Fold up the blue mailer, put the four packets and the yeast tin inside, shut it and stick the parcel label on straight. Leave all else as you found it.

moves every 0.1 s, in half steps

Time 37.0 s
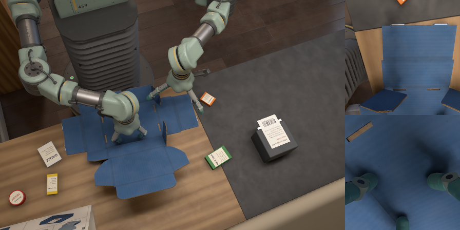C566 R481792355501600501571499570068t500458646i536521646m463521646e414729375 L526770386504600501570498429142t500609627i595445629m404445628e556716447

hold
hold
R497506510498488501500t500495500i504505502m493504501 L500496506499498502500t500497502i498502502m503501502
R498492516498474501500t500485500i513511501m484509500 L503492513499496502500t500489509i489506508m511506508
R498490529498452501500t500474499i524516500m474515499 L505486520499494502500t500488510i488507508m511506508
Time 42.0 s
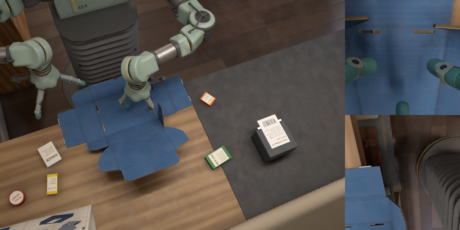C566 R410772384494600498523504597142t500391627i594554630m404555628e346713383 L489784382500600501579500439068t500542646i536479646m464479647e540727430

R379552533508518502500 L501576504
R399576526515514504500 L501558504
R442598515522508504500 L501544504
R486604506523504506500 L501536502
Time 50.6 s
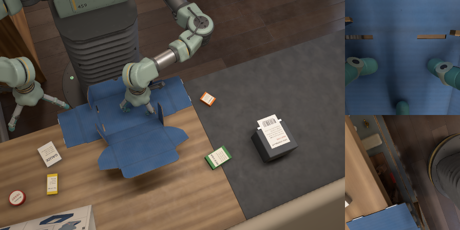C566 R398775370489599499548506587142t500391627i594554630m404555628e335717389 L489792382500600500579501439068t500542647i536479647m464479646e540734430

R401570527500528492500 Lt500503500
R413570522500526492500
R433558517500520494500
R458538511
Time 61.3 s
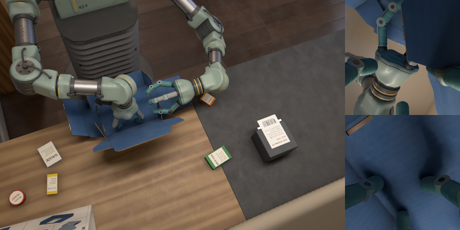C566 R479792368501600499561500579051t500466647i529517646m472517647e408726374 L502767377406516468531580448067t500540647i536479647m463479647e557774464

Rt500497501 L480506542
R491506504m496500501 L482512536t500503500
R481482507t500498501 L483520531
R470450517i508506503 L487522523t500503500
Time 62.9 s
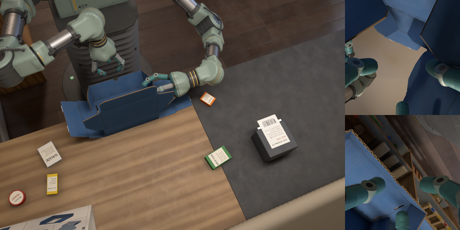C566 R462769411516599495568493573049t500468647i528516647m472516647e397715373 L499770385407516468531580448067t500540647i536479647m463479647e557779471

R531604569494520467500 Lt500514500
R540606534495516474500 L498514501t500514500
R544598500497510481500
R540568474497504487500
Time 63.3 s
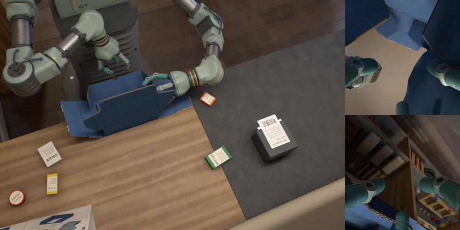C566 R467784419529595489573485567049t500468647i528516647m472516647e404729373 L499769385407516468532579447068t500541646i536479647m463479647e558779471

R532526459 Lt500514500
R525492455
R519476455
R516476463 L498516501498500501500
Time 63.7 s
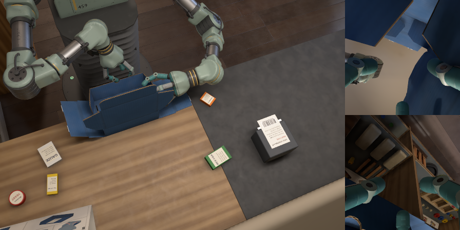C566 R472787413532594489573483566048t500468647i528516647m473516647e402732372 L499769385407516468532579447068t500542646i536479647m463479647e558779471

R512482470 L494520507484498500500
R508488479 L490524512470498496500
Rm497499500 L489528516461498491500
R479492500502496501500 L488532515460500489500
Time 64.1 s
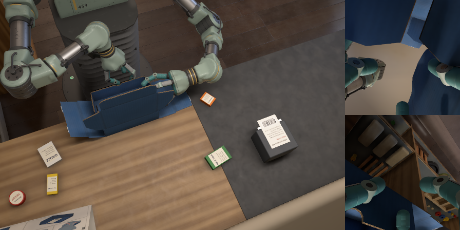C566 R474785409532594489573483566047t500468647i528516647m474516647e400731372 L498770387407515466534570438069t500543646i536479647m463479647e557781474

R439490516503488503500 L488534513462500487500
R400488516509480507500m497500500 L489536509468500489500
R374486498515472506500m498500500e356498496 L490534506477500492500e490520514
R364486475520470503500m500501500 L491532502487500494500t500511501e487520509
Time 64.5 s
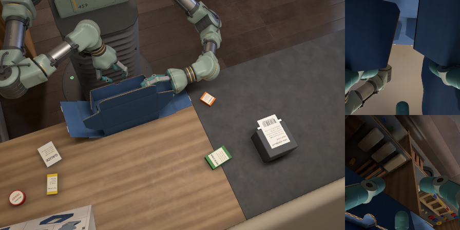C566 R465784411531595492569483570049t500468647i528516647m471516647e390730371 L497772388408514463539555426068t500544646i532477647m463479647e557784477

R361486455524468503500m501500500 L492530500i506501500e488518505
R362486445521468500500 Lt500510501i511503500
R361488441515468498500m501500500 Lt500509500i514503500
R364490437504466495500 Li517504501
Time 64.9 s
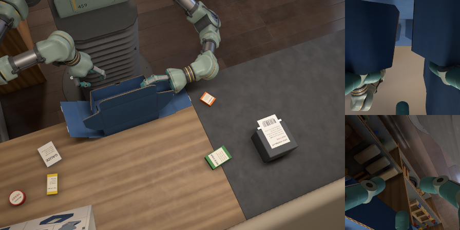C566 R442782404530595509556475579049t500468647i528516647m472516647e359731375 L496773389409515462540550423065t500544647i525476645m463479647e556784478

R364492437494466490500 Lt500509500i519504501
R367494434485466488500 Lt500508500i521504501
R367496432481466485500 Li522504501
R381500419484468477500 Li524503501
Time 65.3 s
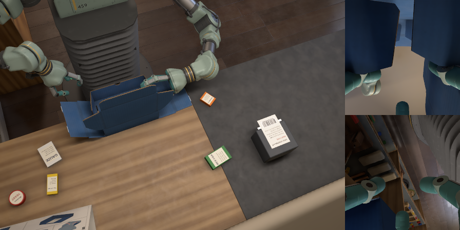C566 R422781395534594510540476589048t500468647i528516647m472516647e333731389 L496773389409515462540550424064t500543647i526477646m463479647e557784478

R401506400491468466500 Lt500508500i526503500
R425512380497470458500 Li527504500
R451518362503472451500 Lt500507500i528504499
R481520358507474452500 Li528505499
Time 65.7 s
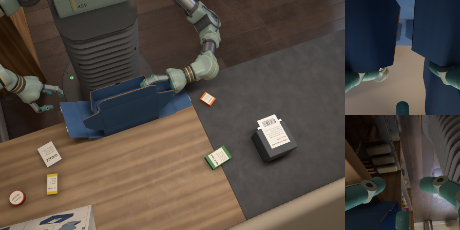C566 R410782379549586515520473594048t500468647i528516647m472516647e319734402 L496773388409516462540551424067t500544647i529476646m463479647e557784477

R513518363508478457500e540524459 Lt500506500i527503499
R540516378508480465500e568522436 Li528503499
R556512395505484474500 Li528504499
R553508419503488482500 Li529504498
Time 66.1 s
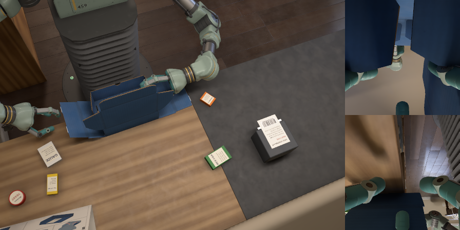C566 R413785360563573525504465594048t500468647i528516647m472516647e326737394 L496773388409516463540552424067t500543646i531475647m463479647e557784477

R539504450 Lt500506500i529505498
Li529505498
Lt500506501i529506498
Li529507498
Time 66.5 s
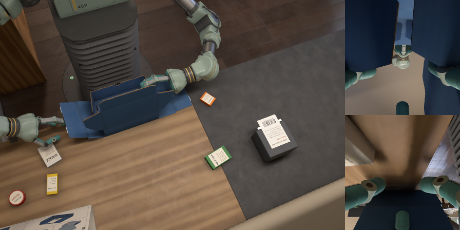C566 R418785354565570527499465594048t500468647i528516647m472516647e332739390 L496773388409516463540552424068t500543646i533475647m463479647e557784477

Li530507497
Li530508497
Lt500505500i530509497
Li530509497
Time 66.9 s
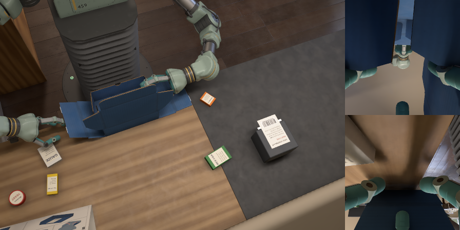C566 R418785354566571527499465594048t500468647i528516647m472516647e332739390 L497773388409516463540552425068t500543647i534477647m463479647e557783477

Li531509496
Li531509496
hold
hold
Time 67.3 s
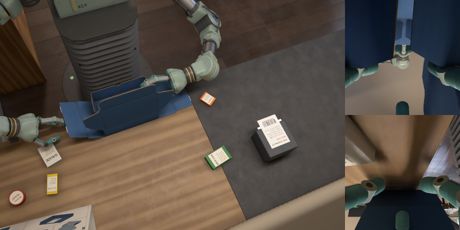C566 R418785354566571527499465594048t500468647i528516647m472516647e332739390 L497772388408516463540552425068t500542647i536480647m463479647e557783477

hold
hold
R528492510
R553484519
R573468528
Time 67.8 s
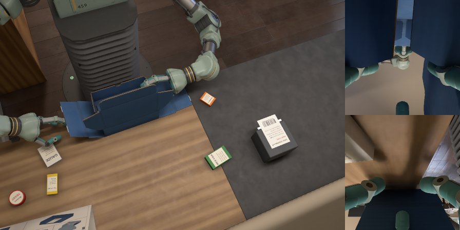C566 R420785355566571527499465594048t500468647i528516647m472516647e333739389 L497772388409516463540552425068t500542647i536480647m463479647e557783477

R579454530 Li530506496
R576442531
R574436531501500498500
R576440533503500497500
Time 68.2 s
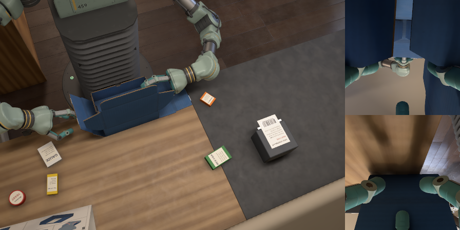C566 R431778359565571527499465594048t500468647i528516647m472516647e337737386 L497772388409516463540552425068t500542647i536480647m463479647e557783477

R580446534504500493500 Li530505496
R585466536506500487500
R585488536507500481500
R574522531512500472500
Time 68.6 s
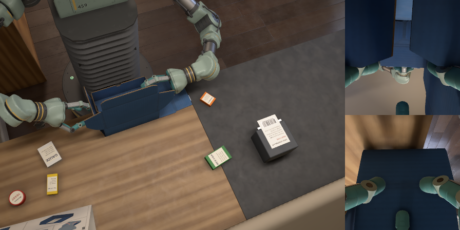C566 R444771364569567529497463593048t500468647i528516647m473516646e343737383 L497772388409516463540552425067t500542647i536480647m463479647e557783477

R556548524513500466500 Li530504496
R533564515515500467500
R514568508512500472500
R507562504
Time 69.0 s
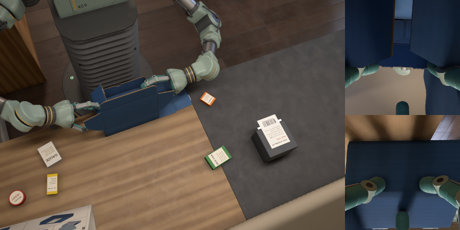C566 R451778367579552533491457590050t500468647i528516647m470517647e344747383 L497772388409516463540552425067t500542647i536480647m463479647e557783477

R503554503502500494500 Li530503496
R507542504495502509500m505498500
R509536505492502521500i501501500m507496499
R509528505489500524500m510494499
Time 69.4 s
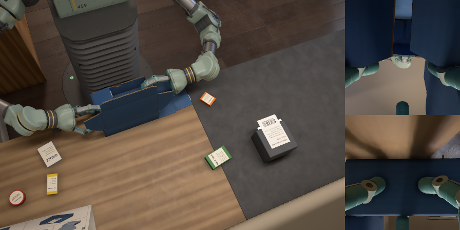C566 R451784367579552533491457590053t500468647i527515646m465521648e344750384 L497772388409516463540552425067t500542647i535480647m463479647e557783477

R509520505489500526500m512493498 Li531502497
R509512505488500528500i501502501m513493497
R511504505487500534500i501503502m513493497
R511500507486500537500m513493497
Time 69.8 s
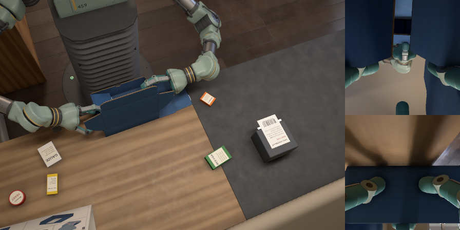C566 R451785367572563530495462592051t500468647i528515646m469519647e347746381 L497772388409516463540552425067t500542647i536480647m463479647e557783477

R511500507485500539500m512493498 Lt500505500i531501497
R511500507484502541500m512493498e547438473
R511500507482502543500i499504501m511493498
R511498507481502545500 Li531503496
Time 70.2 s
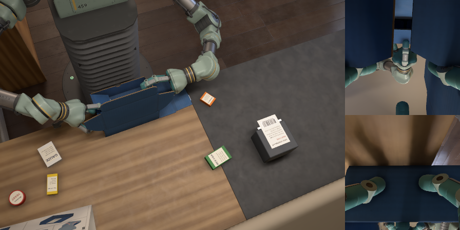C566 R453785368558577524502469595048t500468647i530514647m473516646e353737378 L497772388408516463540553425070t500543647i537477648m463479647e557783477

R509498507481500545500i498505500
R509500505481500545500i497505500 Li529505496
R507500504483500545500m505497499 Lt500502500i517504498m501501500
R507502504482502543500i496504499 Lt500496499i499505498m506503499
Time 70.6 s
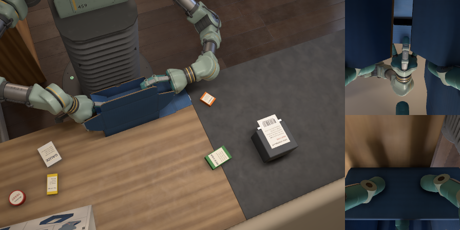C566 R453785368540590517508478597046t500468647i530516647m477513645e362728375 L497772388408516463540552425070t500543646i538477647m464479647e557783477

R505504504482502543500i495504499m503499500 Lt500492499i491508497m510506498
R505508504482502543500m502499500 Lt500493499i492508498
R505512504482500543500t500501499i495503499m501500500 Lt500500501i499506500m503502500
R507514504481500545500m500500501 Lt500505501i505503501m498499501
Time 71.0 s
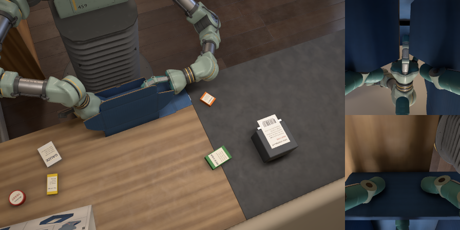C566 R454785368521597509511489599046t500468647i529517647m477513645e373720373 L496774388409515462540550423047t500531645i524480644m472484645e556784478

R507516504483500541500m499501501 Lt500507502i508502502m496498501
R506514502487502532500i496502500m499501501 Lt500508501i509501501m496497500
Ri496501500m499501500 Li510501501m496498500
Rm499501500 Lt500508501
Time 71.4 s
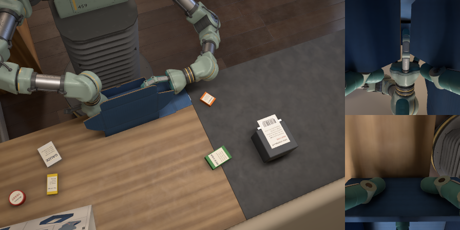C566 R454787369505600502512497599047t500468646i528517646m474515646e383715373 L496774388409515462540550423051t500532645i524480645m468482646e556785478

Li511500502m498499501
Rt500500501m499500501 Lm498499501
hold
R500502500498500501500t500499501i494498500 Lt500509501
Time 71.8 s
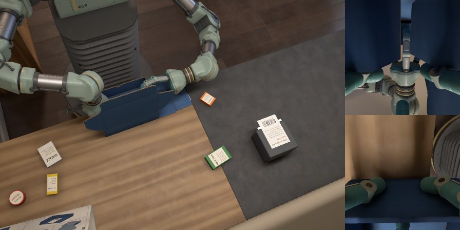C566 R454787368502600501513499599049t500468647i528517647m472516647e384715373 L496774388409515462540550423053t500532645i525479645m465480647e556785478

R501506498497498503500t500499500i489493500
R501508498
R499508496499498504500i487493499
R495506495t500508498i490497496m509494497
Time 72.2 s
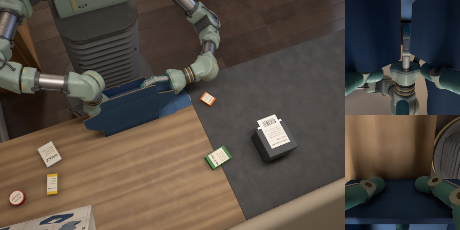C566 R454788368501600500512500599047t500467647i525512648m472516647e385715373 L496774388409515462540550423054t500533645i525479645m465480647e556785478

R493504494t500521493i476490487m525485488
R491500493t500531485i464483474m537478475
Rt500529484i464483472m536479473
R493496496t500527485i469489478m536478473
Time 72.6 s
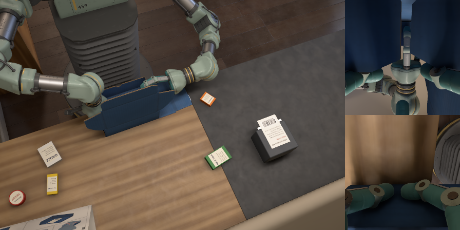C566 R454789368500600500512500599021t500480643i512500640m480512644e385715373 L496774388409515462540550423054t500533645i525479646m465480647e556785478

R494500498t500523488i476499488m535477473
R498502501i480503492m534477473
R499504502t500519489i479500491m526481479
R499506502t500520488 L498518499501500502500
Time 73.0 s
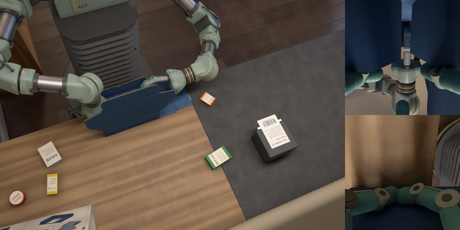C566 R453789367500600500512500599005t500487641i505497638m489507641e384715373 L496774388409515462540550423054t500533645i525479646m465480647e556785478

R501506502
R501506502t500521485i479502489m526480476
Rt500520486i480504491m525481478
Ri481505493m524481479
Rt500520485m525480478
Rt500522484i479505492m526479476
hold
Rt500522483i479506492m526478475
Rt500522482i479507492m527478474 Lt500498501i502506500m510505499
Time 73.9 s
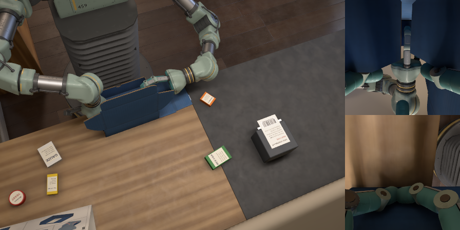C566 R453789367500600500512500599005t500488642i505497639m489506642e384716372 L496774388408515463539550423054t500533645i525479646m465480647e556785478

R503508503501498502500t500523482i480508492 L500508500t500488498i489513495m523513493
R503510503505498504500i480509493 L500492500t500477492i475521486m535520483
R503510503507498504500 L499464502t500470485i468526476m539523474
R501512502509500505500t500522482i480510495m526477475 L494432500500498500500t500475487i475520481m528516480
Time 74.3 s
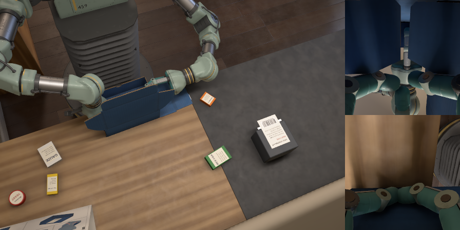C566 R453790367499600502512498599004t500489641i506497639m489507642e385716372 L496774388408515462539551424000t500511638i506497635m495499634e556785478

Rt500518488i476493481m523478478 L462418502506496485500t500484493i482510489m518509490
L429422503514492471500t500516509i515490511m485489512
Rt500518489i476492481m524480479 L429442503515492469500t500508508i507494510m492493511
Rt500520487i476493481m523480480 Lt500502506i507494508
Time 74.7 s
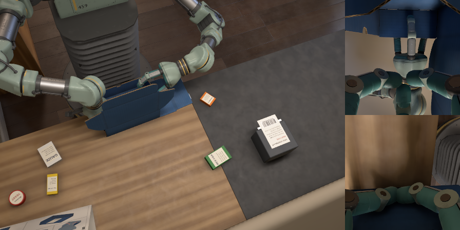C566 R453790367498600504512496599005t500488641i505496638m489506642e386716372 L489763388411526461546551427013t500517645i512493643m489494643e559777473

Rt500520486 Lt500508504i501499503m499499503
Rm522480481 Lt500542501i498502501m503502501
Lt500538499i497502500
Lt500518497m502501500
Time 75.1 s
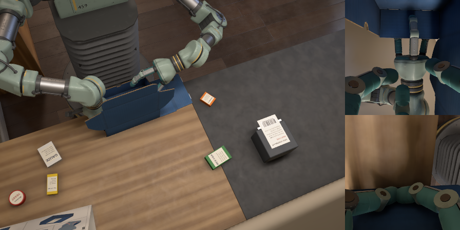C566 R453790368498600504512496599005t500488641i505496638m489506642e386716372 L487762388413530460550550429029t500540650i513493647m488493647e560774471

R500498500500500500500 Lt500500498
Rt500521485m522481482 Lt500493499
Lt500489500
Rt500519488m524482480 Lt500488500
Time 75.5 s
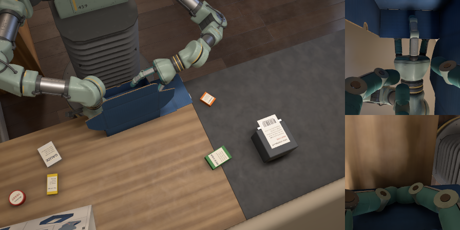C566 R454790367499600504512496599005t500488641i505496638m489506642e386716372 L487762388413530460550550429030t500544646i511494646m490494647e560774471

Lt500488500
Lt500488500
Lt500488500
Lt500488500
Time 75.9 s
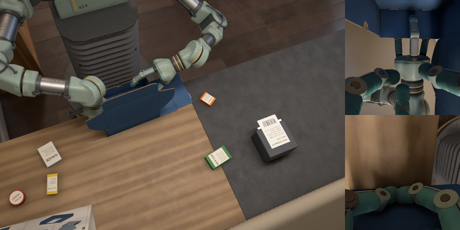C566 R454789367499600504512496599005t500488641i505496638m489506642e386716372 L487762388413530460550550429019t500528647i511494646m490494647e560774471

Lt500488500
Lt500488500
R495502503 L487490503502498494500t500491496i487508493m513508493
R493508502 L453472504510494480500t500499500i500500501m500501500
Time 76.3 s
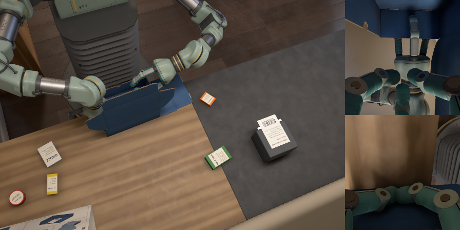C566 R454789367499600504512496599005t500488641i505496638m489506642e386716372 L487762388413531460550550429006t500514646i508495645m492495646e560774471

R491512504t500521487i474493480m526481479 L419452507516490465500t500496499i497502498m504502498
L389440505522488452500t500488495i487506491m513506491
R491512504501500502500 L377446501523486448500t500498501i503498501m497497501
L372468492522486452500
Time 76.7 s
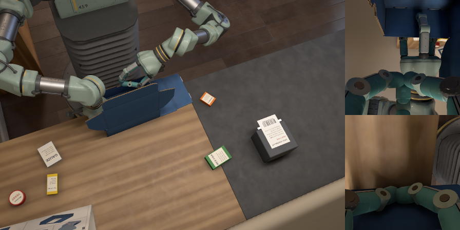C566 R454790368499600504512496599005t500488642i505495638m489506642e385716372 L474755389423550460562545436000t500509644i506498644m494498644e559761457

L378500483517488459500
R491512502 L393536475512492472500
L411564469
L430576468504498493500
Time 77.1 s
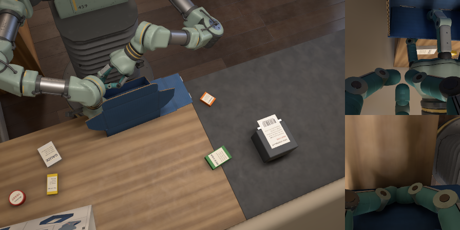C566 R454790367499600504512496599005t500488642i505496638m489506642e386716372 L458758386436566461573538443008t500512647i510495646m490494646e549751440

L445572472
L464548482
L479526492
hold
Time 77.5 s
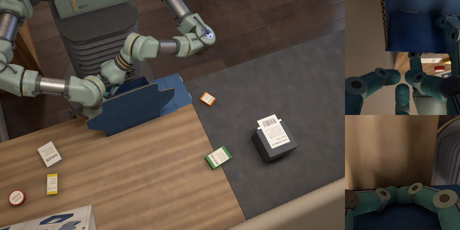C566 R454790367499600504512496599005t500488642i505496638m489506642e386716372 L451767382436567462573537443008t500512647i510495646m490494646e543756437

hold
hold
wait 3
L501498502
hold
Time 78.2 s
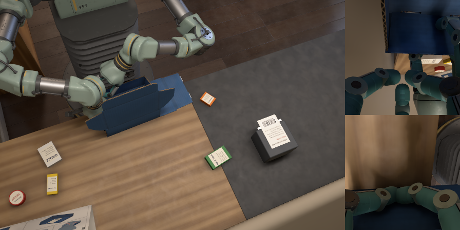C566 R454790367499600504512496599005t500488642i505496638m489506642e386716372 L451768382436567462573537443008t500512647i510495646m490494646e543756437

hold
hold
hold
L491514493500496500500
L485532488500492500500
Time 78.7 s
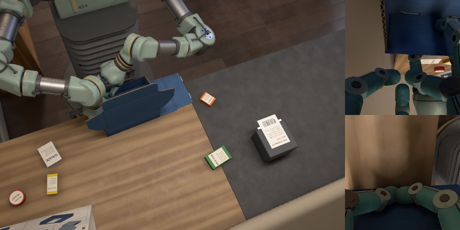C566 R454790367499600504512496599005t500488642i505496638m489506642e386716372 L451768382436567461573537443008t500512647i510495646m490494646e543756437

L483542487
L488540492
L492534498
L496530501
